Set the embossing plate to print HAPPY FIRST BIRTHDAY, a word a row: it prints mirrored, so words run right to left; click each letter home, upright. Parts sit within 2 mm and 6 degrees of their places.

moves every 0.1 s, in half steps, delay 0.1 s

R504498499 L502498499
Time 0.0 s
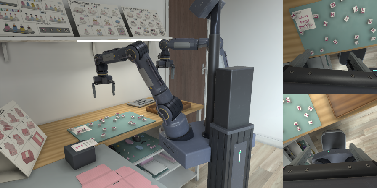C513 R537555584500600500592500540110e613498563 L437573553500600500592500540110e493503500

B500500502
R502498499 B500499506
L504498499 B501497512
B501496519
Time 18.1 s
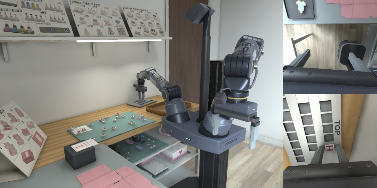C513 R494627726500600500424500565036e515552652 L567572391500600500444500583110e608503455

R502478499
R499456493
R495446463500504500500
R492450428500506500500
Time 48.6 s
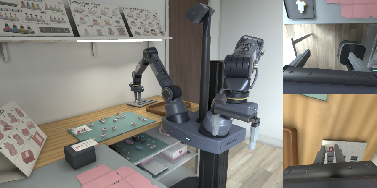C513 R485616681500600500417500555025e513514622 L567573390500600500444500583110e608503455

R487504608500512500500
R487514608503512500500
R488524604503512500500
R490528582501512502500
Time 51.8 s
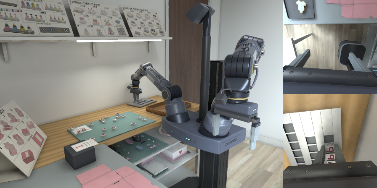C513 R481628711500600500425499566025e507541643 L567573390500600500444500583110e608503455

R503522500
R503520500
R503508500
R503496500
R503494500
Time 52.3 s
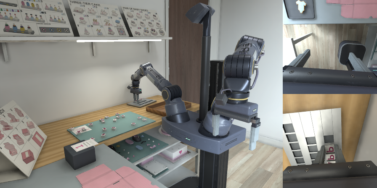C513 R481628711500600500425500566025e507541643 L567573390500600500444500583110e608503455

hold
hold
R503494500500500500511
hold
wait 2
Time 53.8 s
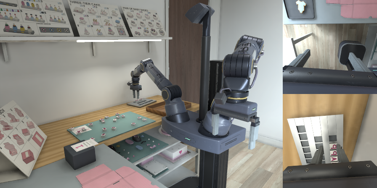C513 R482617705500600500423500563036e508530636 L566573391500600500444500583110e608503456

R509498390500486500500
R509498390499484498500
R511498392499484498500
R511500392498484501500
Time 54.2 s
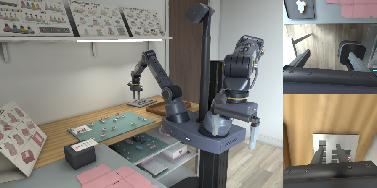C513 R484615680500600501416500553036e514512620 L567573390500600500444500583110e608503456

R509500390498484501500
R511498392499486498500
R509498390499486498500
R509498390499484498500
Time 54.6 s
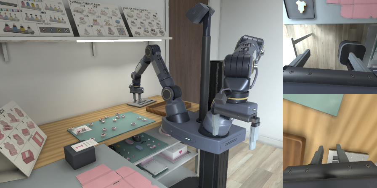C513 R485615657500600501410500544036e522503609 L567573390500600500444500583110e608503456

R509500390498484501500
R509500390498484501500
R509500393499486498500
R509500393499486498500
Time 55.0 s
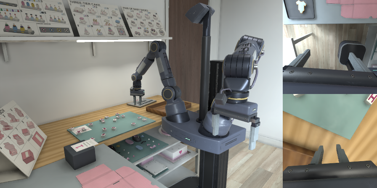C513 R487615636499600501406499535036e529499604 L567573390500600500444500583110e608503456

R509502393500484500500
R509506390498484501500
R507518394498484501500
R508530401499486498500
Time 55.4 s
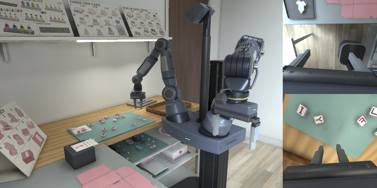C513 R489616611499600501403499523036e537497600 L567573390500600500444500583110e608503456

R508532423499488498500
R506528445497490500500
R502516472498494501500
hold
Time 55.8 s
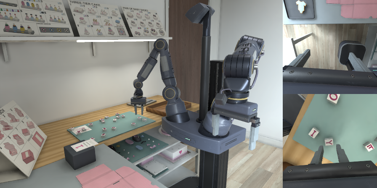C513 R490623596500600500401500514036e532498602 L567573390500600500444500583110e608503455

hold
hold
hold
hold
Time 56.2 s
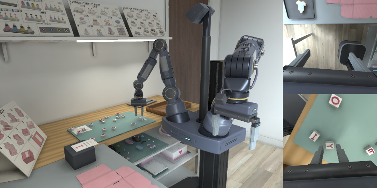C513 R490623595500600500401500514036e532498602 L567573390500600500444500583110e608503455

R501500504
hold
hold
hold
R501510502
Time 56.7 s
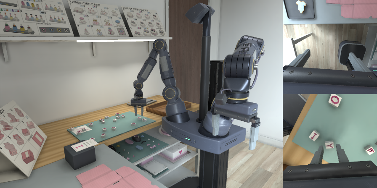C513 R490623596500600500401500514036e532498602 L567573390500600500444500583110e608503455

R501522502
R501526502
R501524502
R501514502
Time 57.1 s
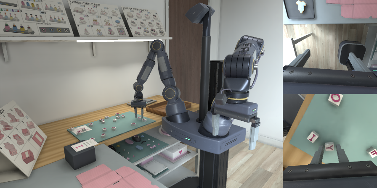C513 R490627596500600500401500514036e528500604 L566573390500600500444500583110e608503455

hold
hold
R501500502500500500464
hold
hold
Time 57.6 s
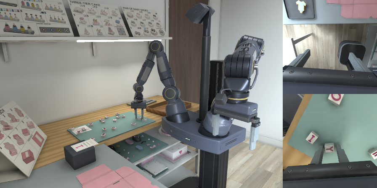C513 R490629596500600500401500514036e525501604 L567573390500600500444500583110e608503455

hold
hold
hold
R501494502
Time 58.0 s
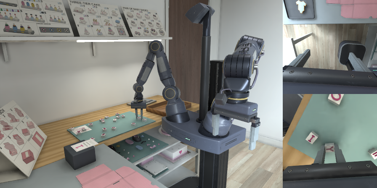C513 R490629596500600500401500514025e525501604 L567573390500600500444500583110e608503455

R501476502
R501456504
R499440524500504500500
R496436551500508500500
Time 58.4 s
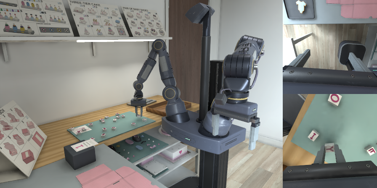C513 R489621598500600501401500515025e534498602 L567573390500600500444500583110e608503455

R493458579499512498500
R492484599500514500500
R489500608500514500500
R488500610500516500500
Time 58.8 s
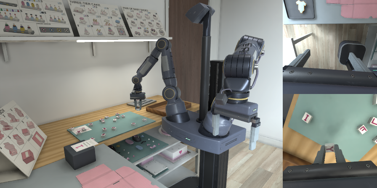C513 R488615613500600500403500523025e537497600 L567573390500600500444500583110e608503455

R489500608500516500500
R489500608503516500500
R488500607503514500500
R489498608500516500500
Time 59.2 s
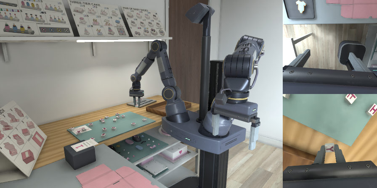C513 R485616636500600500406500534025e529499603 L567573390500600500444500583110e608503455

R491498607500516500500
R490500606501516502500e461530541
R488500607501516502500
R489500608500516500500
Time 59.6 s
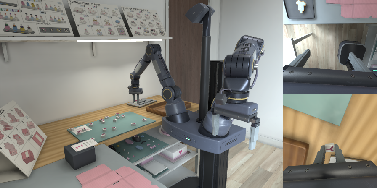C513 R483616658500600500410500544025e520505610 L567573390500600500444500583110e608503455

R488498607502514499500
R490500606503514500500
R490502606501516502500
R490506606501516502500
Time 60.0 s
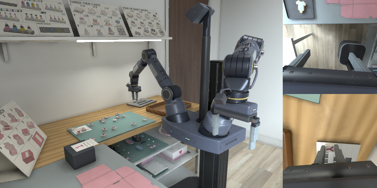C513 R480616680500600500416500554025e512514621 L566573390500600500444500583110e608503455

R490514603500516500500
R490524600500516500500
R493526579501512502500
R495522556501510502500
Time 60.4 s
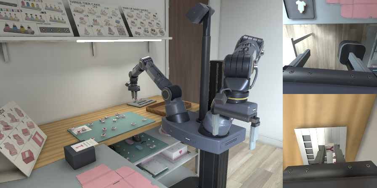C513 R478620701501600499422501563025e507529634 L566573391500600500444500583110e608503455

R498512528
hold
hold
hold
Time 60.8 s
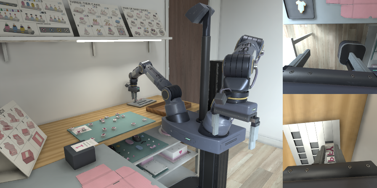C513 R477622706500600500424500565025e506537639 L566573391500600500444500583110e608503455

hold
hold
R502496499
R503496497
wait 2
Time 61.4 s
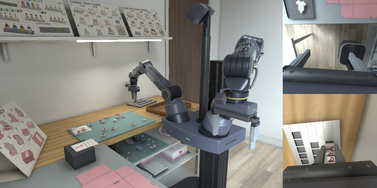C513 R477622706500600500424500565025e506536639 L566573391500600500444500583110e608503455

hold
R503508500
R504518502
R503520500
R501516502
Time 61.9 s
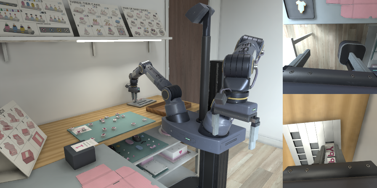C513 R477625706500600499424500565025e505537639 L566573391500600500444500583110e608503455

R500514500
R503512500
R502508499
R502508499500500500500
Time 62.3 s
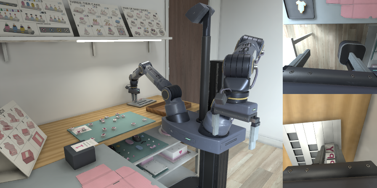C513 R477627706500600500424500565025e505538640 L567573390500600500444500583110e608503455

hold
hold
R503508500
R503516500
R503520500
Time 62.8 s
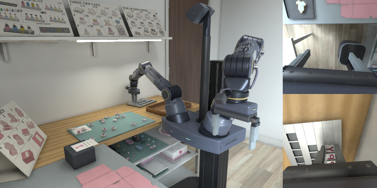C513 R477628706500600500424500565025e505538640 L567573390500600500444500583110e608503455

R503524500
hold
R503520500
R503508500
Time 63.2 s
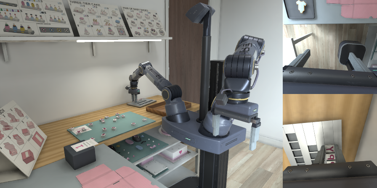C513 R477628706500600500424500565025e505539640 L567573390500600500444500583110e608503455

R503498500
R503494500
hold
hold
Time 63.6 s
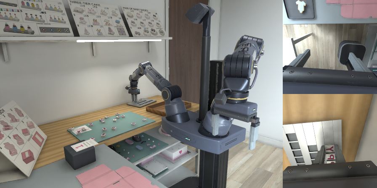C513 R477628706500600500424500565025e505538640 L566573391500600500444500583110e608503455

hold
R503494500500500500511
hold
hold
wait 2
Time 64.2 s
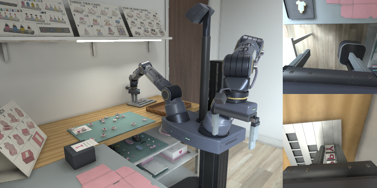C513 R477627707500600500424500565036e505538640 L566572391500600500444500583110e608503455

hold
R502488499
R502468499
R497448484500502500500
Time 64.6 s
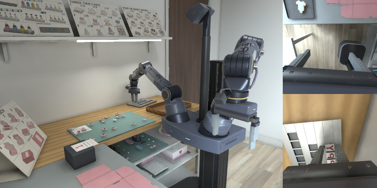C513 R477625706500600500424500565036e506537639 L566573391500600500444500583110e608503455

R492440457500504500500
R488452427500508500500
R484474406500510500500
R482494398500512500500
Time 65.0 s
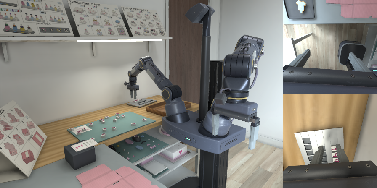C513 R475615693500600500428500569036e506524629 L567573390500600500444500583110e608503456

R482498395500512500500
R482498398500512500500
R481498393497512500500
R482500395497512500500
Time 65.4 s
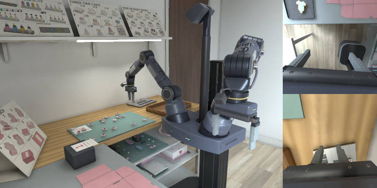C513 R470615672500600501434499575036e509514618 L566573390500600500444500583110e608503456

R482498395500512500500
R482498398500512500500
R482498398499512498500
R482500398497512500500
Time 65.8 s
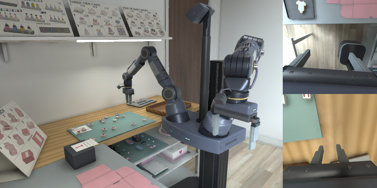C513 R467615653500600501440499580036e512509611 L566573390500600500444500583110e608503456

R480500396498512501500
R483500396500512500500
R482502395500512500500
R482512398500512500500
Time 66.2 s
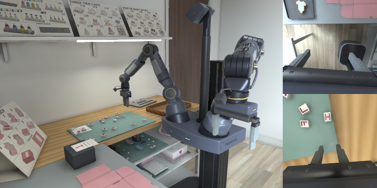C513 R463616631500600501447499585036e515505606 L566573390500600500444500583110e608503456

R481526403498512501500
R485532414497512500500
R489530434497510500500
R493520461500506500500
